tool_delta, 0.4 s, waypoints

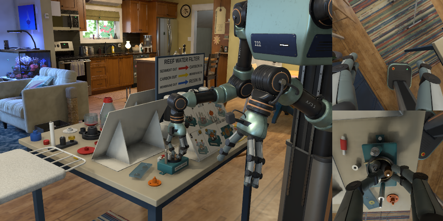R 49 512 1231, 0 100 0, 78 0 -62, 17, tips 0 -17 145, 12 16 146, -12 16 146. L 177 324 689, -33 94 -10, -31 0 95, 126, tips 0 75 145, 12 -74 147, -12 -74 147. Base. Camera 1386, 0 25 97, 100 -1 0

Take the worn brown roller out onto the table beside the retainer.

R500500504500500499499t500500500i500500500m500500500 L500500500500500500500 B499500500
